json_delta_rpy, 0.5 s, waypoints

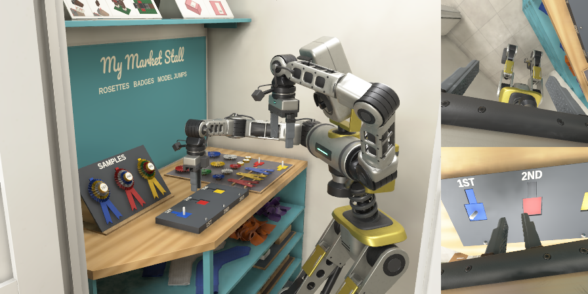R 514 -149 956, 1 1 -100, -57 -82 -1, 24. L 313 135 1192, 0 0 -100, 0 -100 0, 110. Base. Camera 789 1347 1533, -23 -93 -27, -97 24 0

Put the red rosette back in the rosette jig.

{"right": {"position": {"x": -127.6, "y": -149.1, "z": -4.8}, "rotation": {"roll": -0.5, "pitch": 0.5, "yaw": 27.3}}, "left": {"position": {"x": 0.1, "y": 0.1, "z": 0.1}}, "base": {"forward": -0.2, "left": 0.0, "turn_left": 0.0}}
